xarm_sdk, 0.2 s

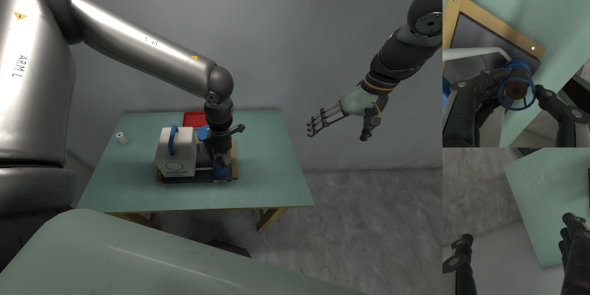R 534 -237 259, 0 0 -100, 0 100 0, 126, tips 0 -75 145, 23 74 147, 0 74 147, -23 74 147. L 446 105 113, 0 0 -100, -74 -67 0, 48, tips 0 33 145, 23 -21 146, 0 -32 146, -23 -23 147. Base. Camera 127 17 618, 58 15 -80, 25 -97 0
right.set_servo_cartesian([534.0, -237.5, 259.0, 180.0, -0.1, 180.0])
right.set_gripper_position(850)
right.move_thumb(0.0, -75.3, 145.1)
right.move_index(23.0, 73.7, 146.7)
right.move_middle(0.0, 73.7, 146.7)
right.move_ring(-23.0, 73.7, 146.7)
left.set_servo_cartesian([445.8, 105.4, 113.2, 180.0, -0.3, -48.0])
left.set_gripper_position(323)
left.move_thumb(0.0, 33.4, 144.6)
left.move_index(23.0, -21.5, 146.3)
left.move_middle(0.0, -32.3, 146.2)
left.move_ring(-23.0, -23.2, 146.7)
base.move(0.0, 0.0, 0.0)

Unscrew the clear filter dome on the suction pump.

right.set_servo_cartesian([534.0, -237.1, 259.1, 180.0, -0.1, 180.0])
right.move_index(23.0, 73.6, 146.8)
right.move_middle(0.0, 73.6, 146.8)
right.move_ring(-23.0, 73.6, 146.8)
left.set_servo_cartesian([445.6, 105.6, 113.4, 179.6, 0.1, -20.5])
left.set_gripper_position(224)
left.move_thumb(0.0, 10.5, 137.8)
left.move_index(23.0, -9.9, 142.6)
left.move_middle(0.0, -20.1, 143.6)
left.move_ring(-23.0, -9.1, 142.3)
base.move(0.0, 0.2, 0.0)
